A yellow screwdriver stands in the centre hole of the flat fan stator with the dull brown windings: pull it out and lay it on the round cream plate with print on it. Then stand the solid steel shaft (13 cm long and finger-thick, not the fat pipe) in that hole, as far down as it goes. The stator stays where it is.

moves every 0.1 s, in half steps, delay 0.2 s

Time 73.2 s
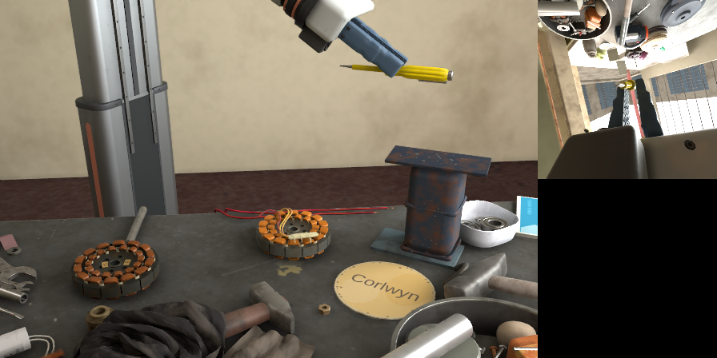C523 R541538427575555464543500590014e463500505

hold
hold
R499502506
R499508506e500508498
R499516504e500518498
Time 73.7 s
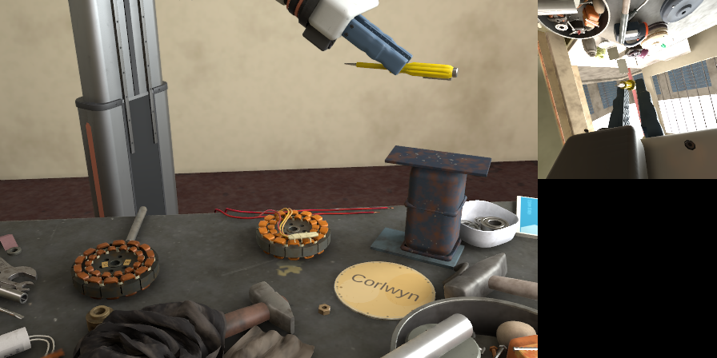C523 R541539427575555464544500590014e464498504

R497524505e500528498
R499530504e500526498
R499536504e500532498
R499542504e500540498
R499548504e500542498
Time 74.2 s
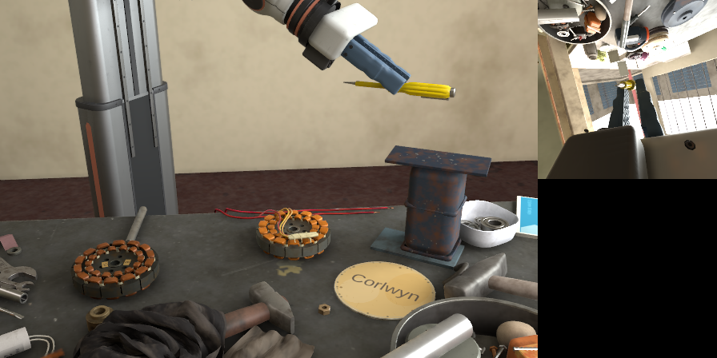C523 R541547427575555464543500590014e464505504

R499546504e500544498
R499542504e498544498
R499540504e498544498
R498542502e498544498
R498542502e498546500
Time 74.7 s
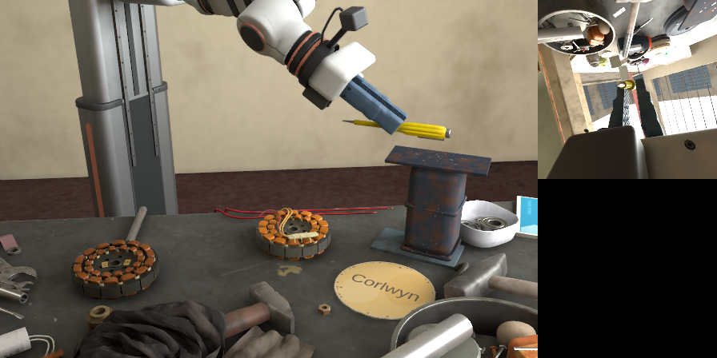C523 R541560427575555464543500590014e464517504

R499540504e498546500
R499540504e498544500
R499542504e498544500
R499542504e498544500
R499542504e498544500
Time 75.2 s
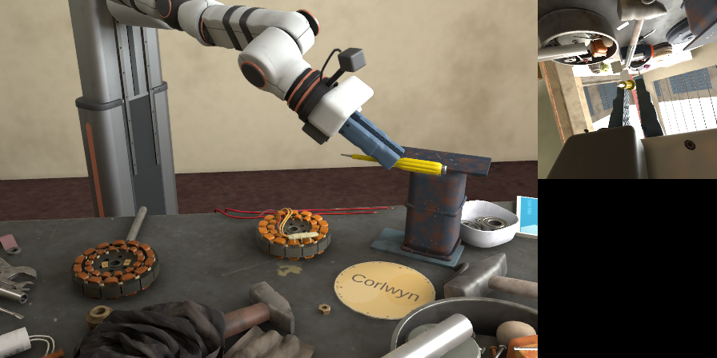C523 R541573427575555464544500590014e464530504

R499542504e498544500
R498542502e498546500
R498542502e498546500
R499542504e500544500
R499542504e500544500
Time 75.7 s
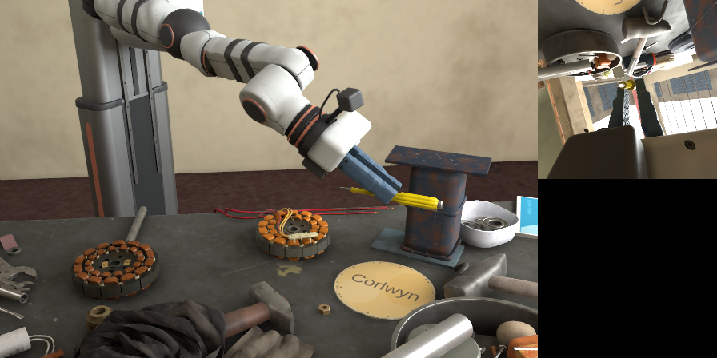C523 R541585427575555464544500590014e464543504

R499542504e500544500
R499540504e498544500
R498538502e498542500
R498542502e500544500
R498542502e500546500
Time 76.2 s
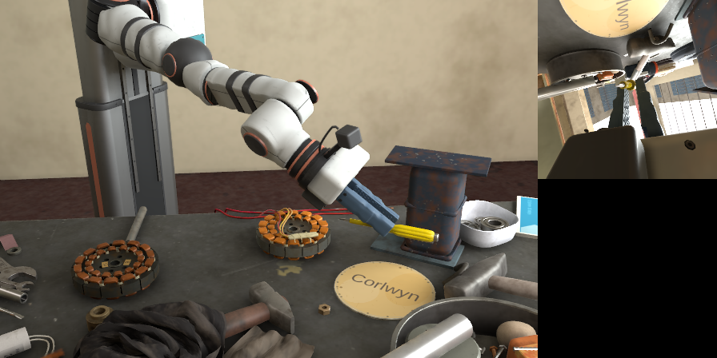C523 R541597427575555464543500590014e464555504

R501542504e500544500
R501542504e500544500
R499540504e498546500
R498540502e498544498
R498540502e498542498
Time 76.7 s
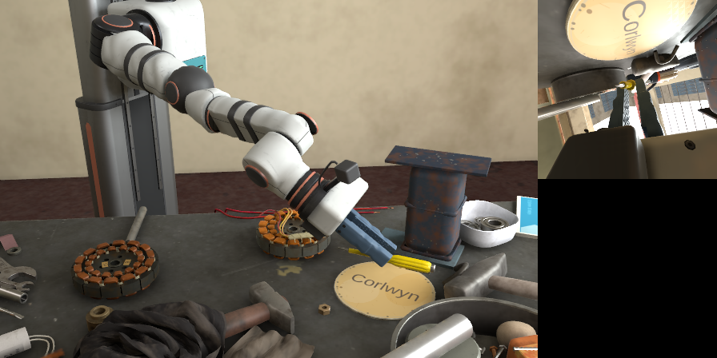C523 R541610427575555464543500590014e464567504

R498536502e498544500
R498530502e498546500
R499524504e498538500
R499516504e500524500
R499508504e500512498
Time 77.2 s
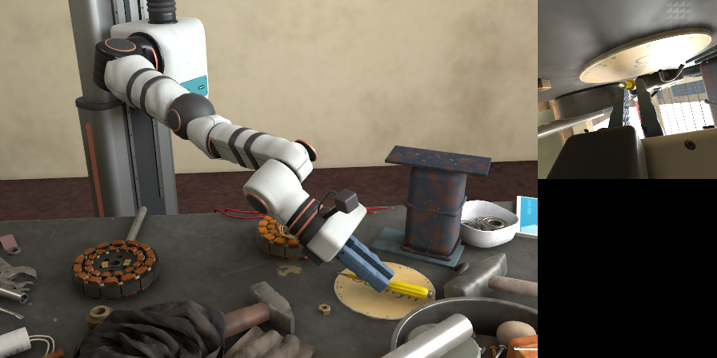C523 R541620427575555464543500590014e464579504

Re502506498
hold
hold
R499498504500500500516
hold
hold
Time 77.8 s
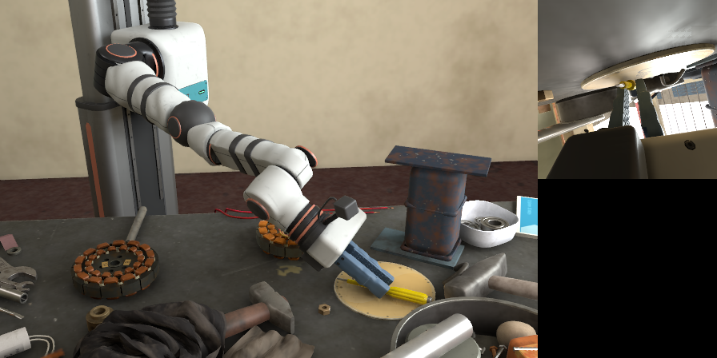C523 R541621427575555464543500590014e464581504

hold
hold
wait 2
R498498502
hold
R496494501e503486493
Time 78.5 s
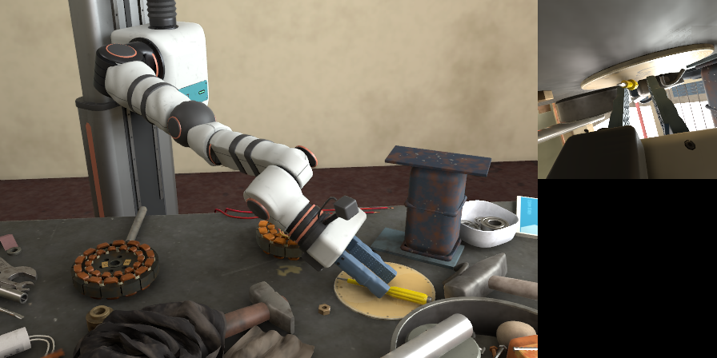C523 R541621427575555464543500590030e464580504

R496494501e503476495
R496496501e500480498
Re498492500
hold
R499498504
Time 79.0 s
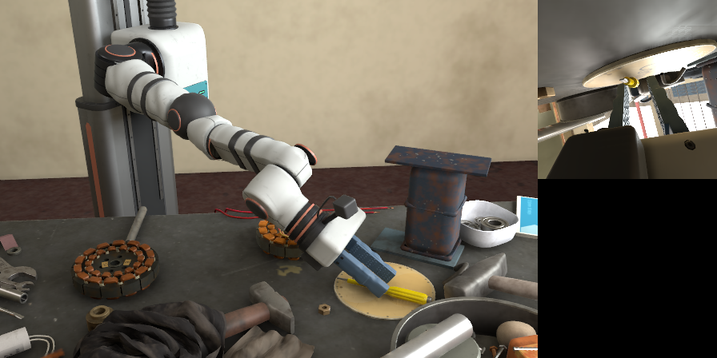C523 R541620427575555464543500590030e464576504

hold
hold
R499496504
R499490504e498494500
R499480504e498492500
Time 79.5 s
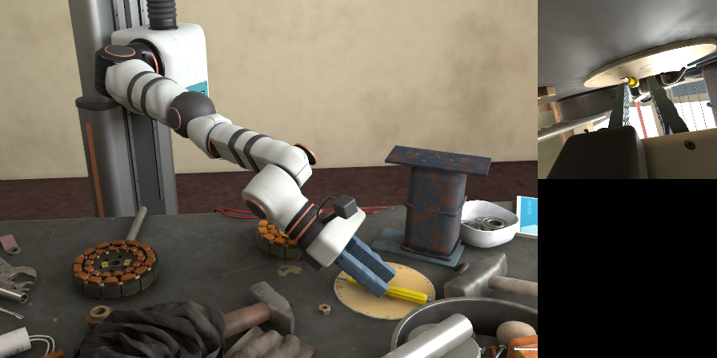C523 R541620427575555464543500590030e464575504

R499476504e498482500
R499470504e500472500
R498462502e500464498
R498454502e500454498
R499450504e502442498
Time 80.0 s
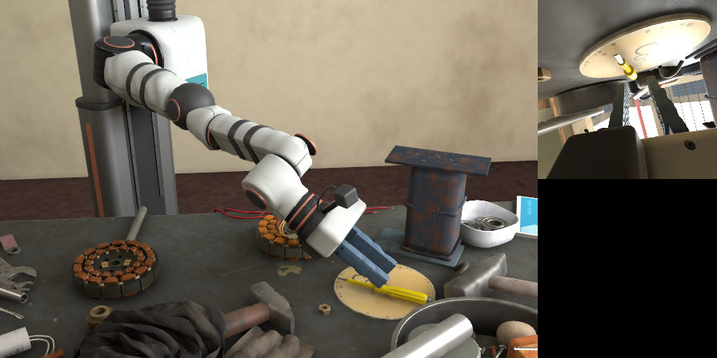C523 R541614427575555464543500590030e464569504

R499448504e500440500
R499452504e500450498
R498462502e498464500
R498472502e498476500
R498472502e498474500
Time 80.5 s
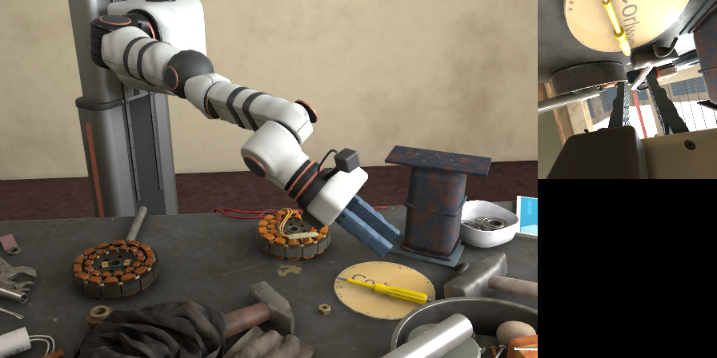C523 R541601427575555464543500590030e465554503

R499476504e498478500
R499468504e498472500
R499462504e500466500
R499462504e498466500
R499464504e498468500
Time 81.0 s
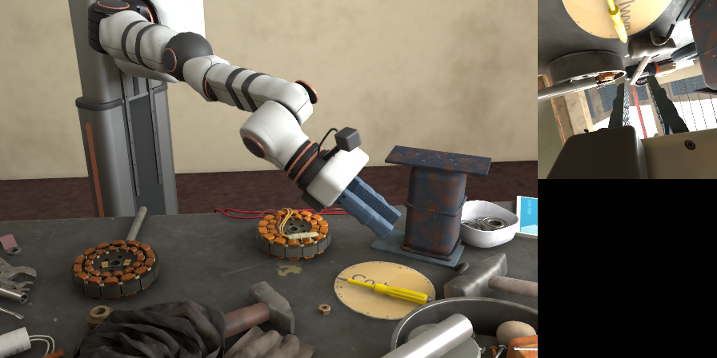C523 R541593427575555464543500590030e465546503

R499462504e498466500
R499458504e500460500
R499458504e500462500
R499458504e498464500
R498456502e498462500
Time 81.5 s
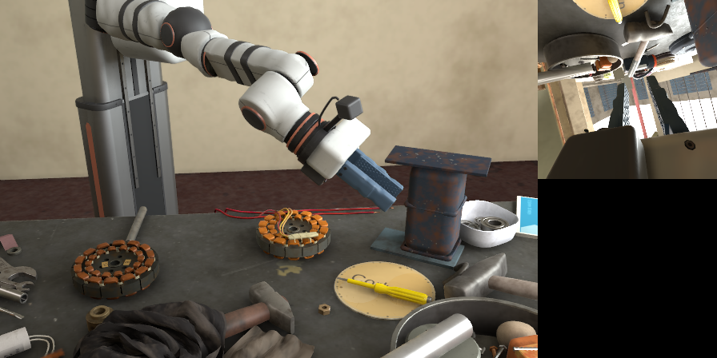C523 R541583427575555464543500590030e465536504

R498464502e498468500
R499472504e498474500
R499468504e498470500
R499462504e498466500
R497460505e498464498
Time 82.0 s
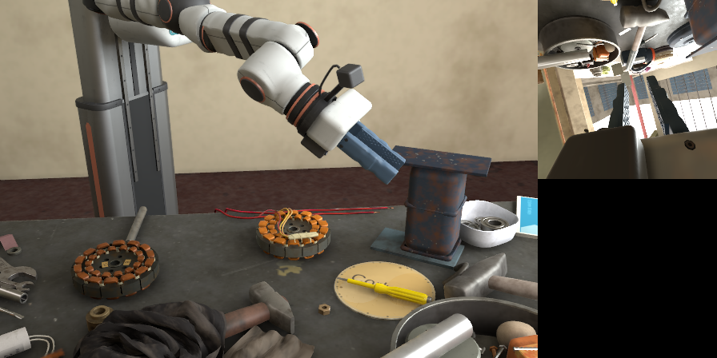C523 R541573427575555464543500590030e465526504

R497456505e498460498
R499454504e500458500
R499454504e500458500
R499454504e500458500
R499456504e500460500
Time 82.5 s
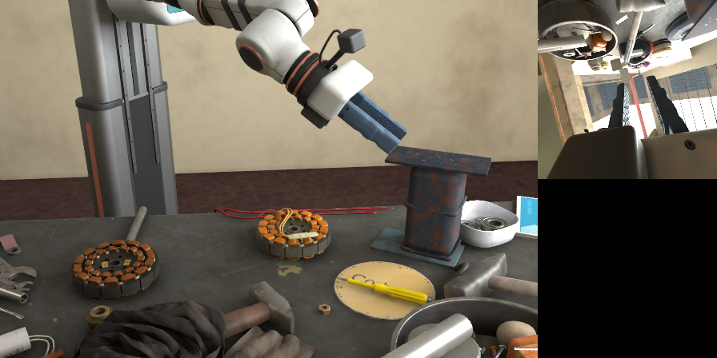C523 R541562427575555464543500590030e465515503

R499460504e498466500
R499458504e500462500
R499460504e500464500
R499462504e498466500
R499462504e498466500
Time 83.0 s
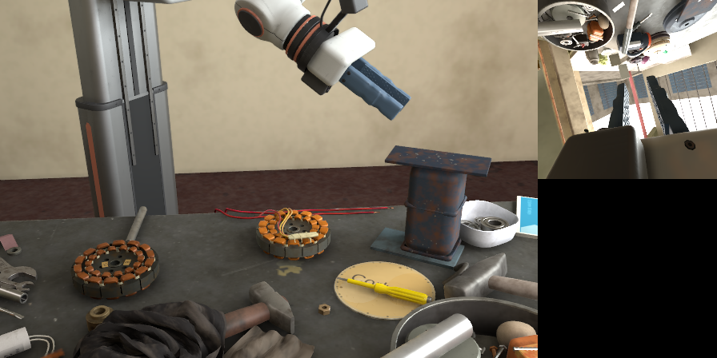C523 R541550427575555464543500590030e465503503

R499462504e498468500
R499460504e498466500
R497462505e498464498
R497460505e498462498
R499460504e498470500
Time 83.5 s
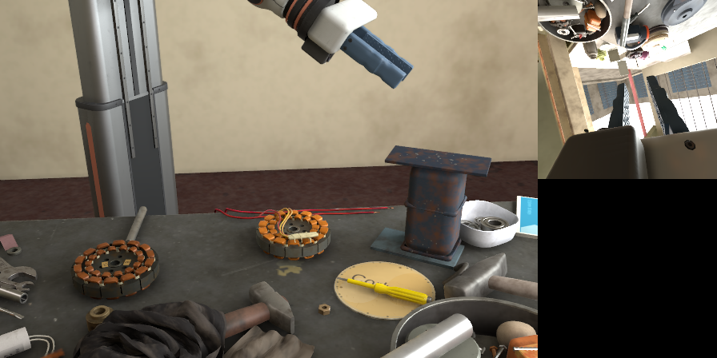C523 R541540427575555464543500590030e465493503

R499464504e498478500
R499470504e496486501
R499478504e496490503
R499484504e498490500
Re496494501
